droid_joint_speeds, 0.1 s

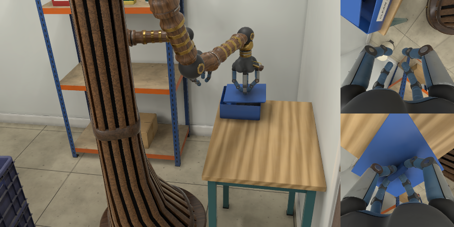R joints -38 18 3 79 -4 -98 -120, 568 98 137, 2 -5 -100, -90 42 -3, 14, tips 0 -15 178, 40 0 178, 0 19 178, -44 0 179. L joints -38 -36 26 123 7 -76 71, 388 305 128, 27 5 -96, -57 -79 -21, 45, tips 0 32 179, 32 0 179, 0 -32 179, -32 0 179. Torso joints 645. Base. Camera -151 -1576 1054, 16 85 -50, 97 -22 -7

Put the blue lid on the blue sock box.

[-0.07, 0.05, -0.04, -0.18, 0.02, 0.12, 0.12, 1.00, 0.000, 0.000, 0.000, 0.000, 0.000, 0.000, 0.000, 0.000, 0.000, 0.000, 0.000, 0.000, 0.00, 0.00, 0.00, 0.00, 0.00, 0.00, 0.00, 0.77, 0.000, 0.000, 0.000, 0.000, 0.000, 0.000, 0.000, 0.000, 0.000, 0.000, 0.000, 0.000, 0.000, 0.000, 0.000, 0.00]
